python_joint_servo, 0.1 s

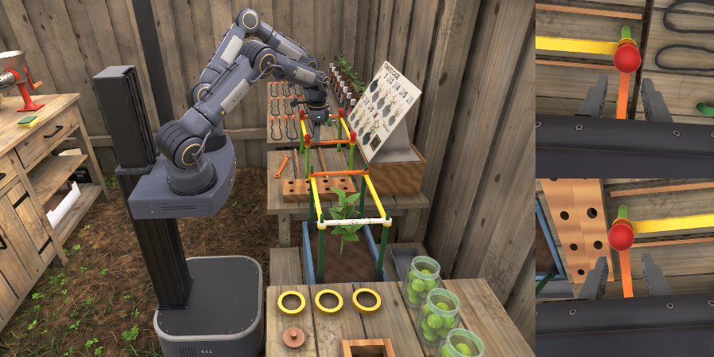R joints -43 69 -8 60 -9 64 44, 496 158 949, 0 0 -100, -1 100 0, 40. L joints 27 36 5 83 -26 55 -8, 495 418 943, 0 0 -100, 0 100 0, 40. Torso joints 568. Base. Camera 342 -1110 1561, -3 85 -53, 100 0 -6
right.servo_j([-0.748, 1.202, -0.132, 1.043, -0.158, 1.125, 0.765])
right.gripper.move(0.040)
left.servo_j([0.463, 0.629, 0.088, 1.457, -0.458, 0.967, -0.147])
left.gripper.move(0.040)
torso.move(0.568)
base.move(0.000, 0.000, 0.000)

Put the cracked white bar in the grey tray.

right.servo_j([-0.762, 1.115, -0.135, 1.050, -0.161, 1.201, 0.755])
left.servo_j([0.441, 0.553, 0.099, 1.436, -0.435, 1.069, -0.162])
